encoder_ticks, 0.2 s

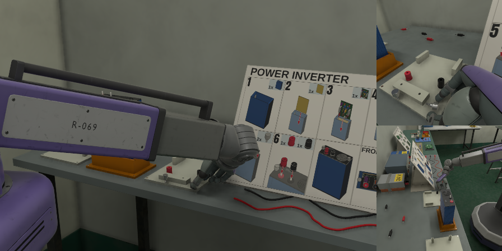R joints 38 71 152 54 -63 -38, 647 -248 13, 7 62 -78, 99 -15 -3, 7, tips 16 29 122, 15 66 123, 6 36 87, -8 32 79, -18 32 70. Torso joints 628. Base. Camera -546 -453 535, 94 18 -29, 18 -98 -2
2480,2855,152,2665,1331,1612,7,16,29,122,15,66,123,6,36,87,-8,32,79,-18,32,70,628,0,0,2048

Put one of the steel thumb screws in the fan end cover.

2492,2843,164,2703,1297,1607,8,15,29,122,15,66,123,6,36,87,-8,32,78,-18,32,71,628,0,0,2048
